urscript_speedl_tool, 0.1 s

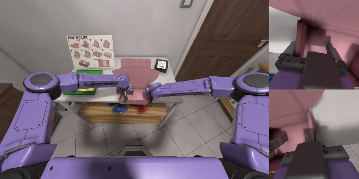R 117 572 419, -5 83 56, 100 8 -4, 15. L -71 591 426, -1 97 26, 100 1 -1, 94. Base. Head 0 52. Camera 609, 0 79 62, 100 0 0

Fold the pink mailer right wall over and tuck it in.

speedl(in_tool([-0.003, 0.009, 0.005, -0.28, 0.01, -0.18]), a=5) # right
rq_move(235) # right
speedl(in_tool([0.000, 0.000, 0.000, 0.00, 0.00, 0.00]), a=5) # left
rq_move(0) # left
set_base([0.000, 0.000, 0.00])
set_head([0.00, 0.00])
